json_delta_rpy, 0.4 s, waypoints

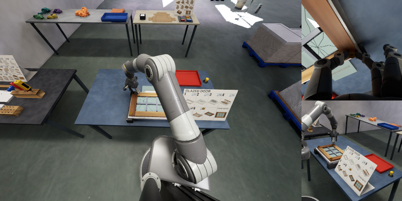R 555 441 921, 0 1 -100, 42 91 1, 18, tips 0 -22 175, 30 99 175, 0 20 178, -30 103 174. Base. Head 11 57. Camera 9 171 1680, 53 10 -84, 19 -98 0

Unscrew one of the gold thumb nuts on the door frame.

{"arm": {"position": {"x": 0.2, "y": -0.6, "z": 0.2}, "rotation": {"roll": -0.1, "pitch": -0.1, "yaw": 49.9}, "grip": 0.02, "thumb": {"thumb_x": 0.0, "thumb_y": 13.8, "thumb_z": -5.1}, "index": {"index_x": 0.0, "index_y": -0.1, "index_z": 0.1}, "middle": {"middle_x": 0.0, "middle_y": -23.5, "middle_z": -9.5}, "ring": {"ring_x": 0.0, "ring_y": 5.7, "ring_z": -3.6}}, "head": {"pan": -0.1, "tilt": 0.0}}
